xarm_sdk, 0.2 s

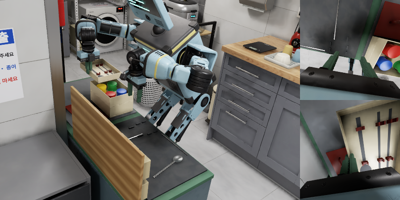R 504 -129 184, 0 0 -100, -100 0 0, 2. L 432 215 175, 0 0 -100, 1 -100 0, 66. Base. Camera 1186 1276 903, -54 -68 -49, -80 59 8
right.set_servo_cartesian([504.1, -128.5, 183.9, 179.7, -0.2, -90.1])
right.set_gripper_position(16)
left.set_servo_cartesian([432.0, 214.6, 175.5, -179.9, 0.1, 0.3])
left.set_gripper_position(507)
base.move(0.0, 0.0, 0.0)

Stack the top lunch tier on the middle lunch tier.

right.set_servo_cartesian([503.5, -68.6, 182.9, 179.6, 0.3, -90.0])
right.set_gripper_position(0)
left.set_servo_cartesian([431.9, 214.6, 175.5, -179.8, 0.1, 0.3])
base.move(0.2, 0.0, 0.0)
